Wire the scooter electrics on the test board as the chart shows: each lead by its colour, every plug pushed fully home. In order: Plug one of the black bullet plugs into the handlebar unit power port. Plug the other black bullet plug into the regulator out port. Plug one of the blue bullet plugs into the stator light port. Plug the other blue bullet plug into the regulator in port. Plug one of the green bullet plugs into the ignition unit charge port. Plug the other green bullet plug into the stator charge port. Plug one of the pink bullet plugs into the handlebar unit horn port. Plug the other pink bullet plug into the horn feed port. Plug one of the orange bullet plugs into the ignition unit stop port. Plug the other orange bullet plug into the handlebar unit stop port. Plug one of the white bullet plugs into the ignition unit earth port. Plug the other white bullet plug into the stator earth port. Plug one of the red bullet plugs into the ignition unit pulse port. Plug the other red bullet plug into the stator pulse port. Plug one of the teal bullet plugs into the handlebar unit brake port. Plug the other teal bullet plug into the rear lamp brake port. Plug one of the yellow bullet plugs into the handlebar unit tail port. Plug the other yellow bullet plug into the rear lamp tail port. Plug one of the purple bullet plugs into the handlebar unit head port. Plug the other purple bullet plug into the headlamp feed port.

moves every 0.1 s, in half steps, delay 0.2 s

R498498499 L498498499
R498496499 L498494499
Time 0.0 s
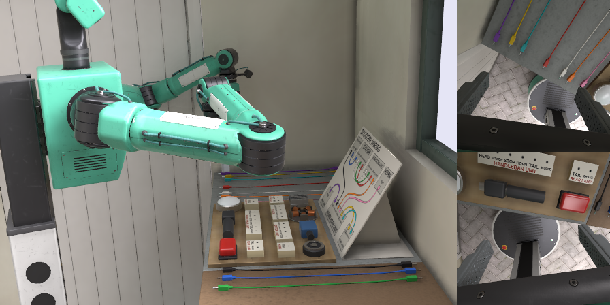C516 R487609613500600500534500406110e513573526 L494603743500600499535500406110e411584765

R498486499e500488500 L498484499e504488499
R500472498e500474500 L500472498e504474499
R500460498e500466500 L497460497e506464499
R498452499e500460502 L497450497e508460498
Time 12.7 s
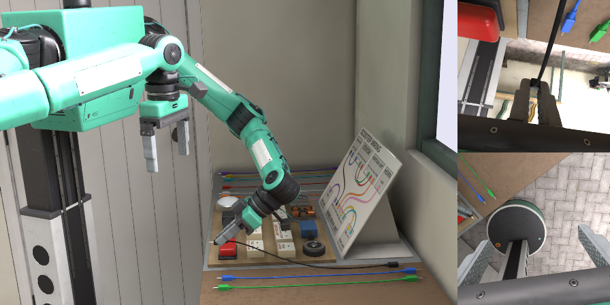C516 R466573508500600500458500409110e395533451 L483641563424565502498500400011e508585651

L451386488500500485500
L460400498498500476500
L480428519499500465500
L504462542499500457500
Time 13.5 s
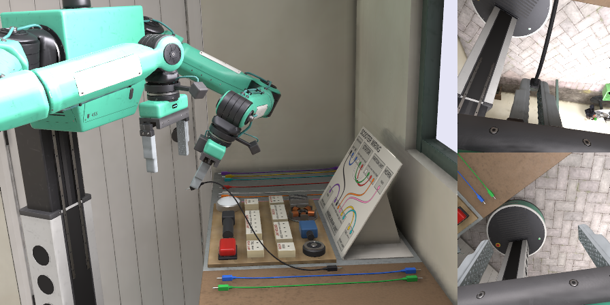C516 R466573508500600501458500409110e395533451 L474608569457590501498500400011e521566661

L567548603501500446500e504472588
L567548603501500446500e493480588
L567550603501500446500e485488588
L567550603499500447500e479492588
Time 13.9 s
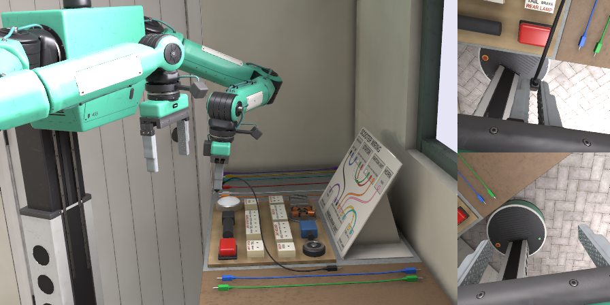C516 R466573508500600500458500409110e395532451 L489619591496600500499500400011e521561681

L567548603499500447500e472496585
L565548601499498447500e467498583
L559552596499498449500e463504575
L550556591500500452500e464510561
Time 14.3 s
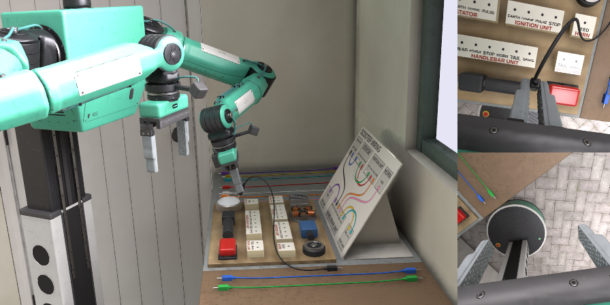C516 R466573508500600500458500409110e395532451 L503630613534594500499500400011e515559700

L534558578500500461500e466514546
L517556566499500471500e471514534
L498546550499500482500
L487536536
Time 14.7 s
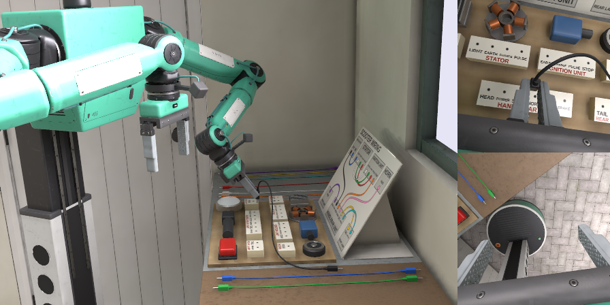C516 R466573508500600500458500409110e395532451 L513640629560580499499500400011e510561710

L486524524
L489514515
L494506508
hold
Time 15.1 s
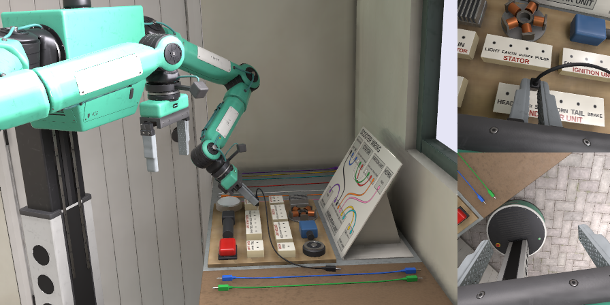C516 R466573508500600500458500409110e395533451 L511649638566575499499500400011e505564714

hold
hold
L498498500500500498500
hold
L494502501
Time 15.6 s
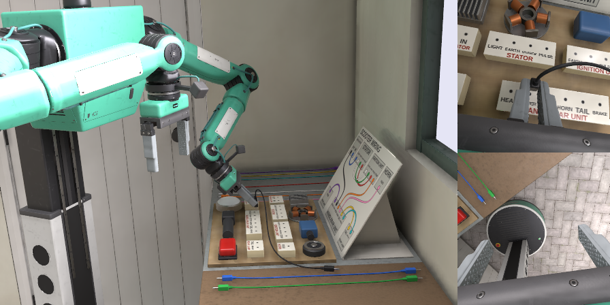C516 R466573508500600500458500409110e395533451 L511649638566575499499500400011e505564714

L490506502
L490508502
L494508501
L498508500
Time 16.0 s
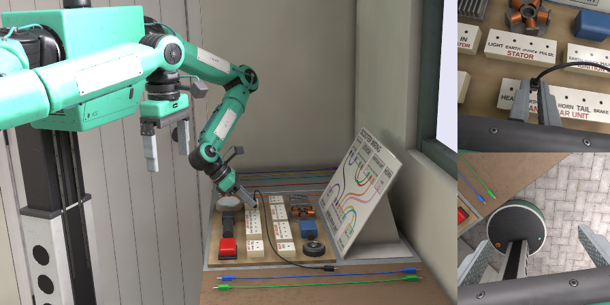C516 R466573508500600500458500409110e395533451 L510651639567575499499500400011e505565714

L498510500
L498510500
L498510500
L499510502
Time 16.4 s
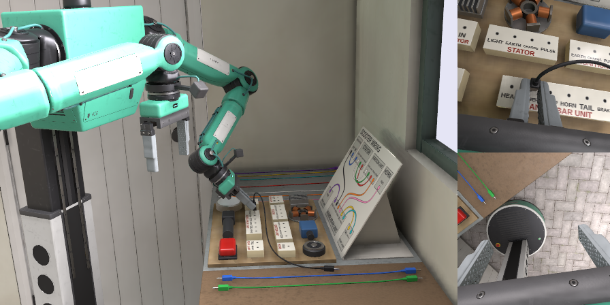C516 R466573508500600500458500409110e395533451 L509653639567575499499500400011e504566714

L499510502
L500512500
L500512500
L500512500e506502490
